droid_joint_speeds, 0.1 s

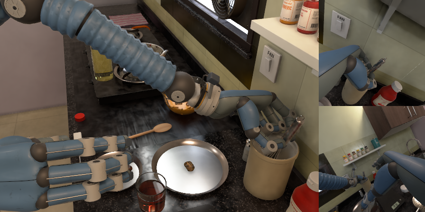R joints 132 17 31 143 -2 89 27, 624 -45 319, 62 70 -35, 78 -52 36, 154, tips 26 -17 196, 37 167 199, 7 168 200, -22 168 194. L joints 108 -9 -2 54 -1 13 74, 1089 101 186, 57 -62 -54, -75 -66 -4, 5, tips 29 -54 175, 32 -98 178, 11 -72 101, -19 -69 89. Torso joints 333. Camera 768 -472 702, -1 82 -57, 100 0 -1

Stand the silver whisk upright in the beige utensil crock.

[0.00, 0.00, 0.00, 0.00, 0.00, 0.00, 0.00, 0.00, 0.000, 0.000, 0.000, 0.000, 0.000, 0.000, 0.000, 0.000, 0.000, 0.000, 0.000, 0.000, 0.00, 0.00, 0.00, 0.00, 0.00, 0.00, 0.00, 0.95, 0.000, 0.000, 0.000, 0.000, 0.000, 0.000, 0.000, 0.000, 0.000, 0.000, 0.000, 0.000, 0.000]
